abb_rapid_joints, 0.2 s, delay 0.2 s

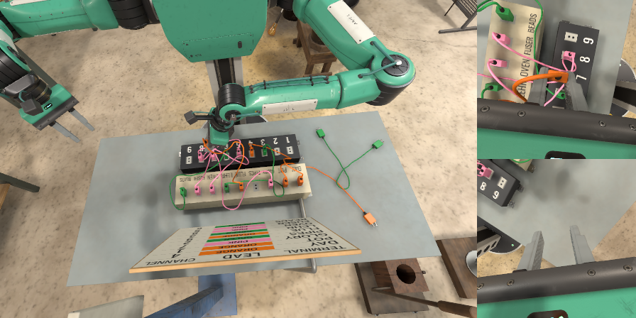R joints 103 89 -89 126 100 -86 -5, 435 -405 325, 18 19 -97, 69 -72 -1, 38. L joints 82 25 -91 116 81 -62 2, 452 -70 206, 0 -46 -89, -100 0 0, 24. Torso joints 690. Camera 818 36 818, -44 -2 -90, 9 99 -7
T_ROB_R: MoveAbsJ [102.5,89.2,-88.9,126.4,100.1,-85.7,-5.5], vmax, fine, tool0;
T_ROB_R: g_MoveTo 37.8;
T_ROB_L: MoveAbsJ [82.3,24.6,-90.9,116.1,80.8,-62.0,1.7], vmax, fine, tool0;
T_ROB_L: g_MoveTo 23.8;
Set_torso [689.8];

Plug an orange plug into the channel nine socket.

T_ROB_R: MoveAbsJ [102.5,89.1,-88.9,126.6,100.0,-85.7,-5.3], vmax, fine, tool0;
T_ROB_L: MoveAbsJ [75.0,13.2,-94.6,110.2,68.2,-57.4,9.2], vmax, fine, tool0;
T_ROB_L: g_MoveTo 0.0;
